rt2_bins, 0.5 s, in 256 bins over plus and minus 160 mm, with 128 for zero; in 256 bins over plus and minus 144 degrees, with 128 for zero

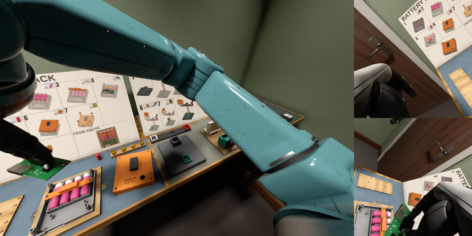R 492 50 195, 9 -11 -99, 78 63 0, 10, tips 15 30 124, 15 66 125, 7 45 63. L 479 328 216, 0 0 -100, -100 1 0, 29, tips 15 -16 125, 16 -77 126, 7 -44 74. Base. Head -39 34. Camera 241 -55 362, 64 -52 -56, -63 -78 0

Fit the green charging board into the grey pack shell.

0 128 128 128 128 128 128 255 128 128 128 128 128 128 128 128 128 128 128 128 128 128 128 179 128 128 128 128 128 128 128 128 128 129 158 128 128 128
